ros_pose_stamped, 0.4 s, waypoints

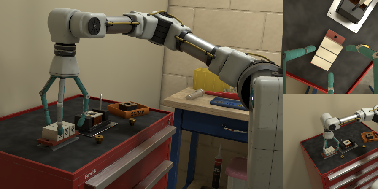R 587 -46 59, 0 0 -100, -98 20 0, 91, tips 0 -52 200, 45 26 200, -45 26 200. Base. Camera 154 866 392, 22 -95 -22, -97 -24 7
pose: {position: {x: 0.5872, y: -0.0456, z: 0.0586}, orientation: {x: -0.632, y: 0.775, z: -0.002, w: 0.001}}
gripper: {position: 0.0912}
thumb: {thumb_x: 0.0000, thumb_y: -0.0521, thumb_z: 0.1996}
index: {index_x: 0.0448, index_y: 0.0257, index_z: 0.1997}
middle: {middle_x: -0.0451, middle_y: 0.0262, middle_z: 0.1996}
base: {forward: 0.0000, left: 0.0000, turn_left: 0.000}

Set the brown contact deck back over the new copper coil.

pose: {position: {x: 0.5876, y: -0.0457, z: 0.0231}, orientation: {x: -0.632, y: 0.775, z: -0.002, w: 0.001}}
gripper: {position: 0.0847}
thumb: {thumb_x: 0.0000, thumb_y: -0.0509, thumb_z: 0.1996}
index: {index_x: 0.0439, index_y: 0.0251, index_z: 0.1997}
middle: {middle_x: -0.0441, middle_y: 0.0253, middle_z: 0.1996}
base: {forward: -0.0001, left: -0.0001, turn_left: 0.000}
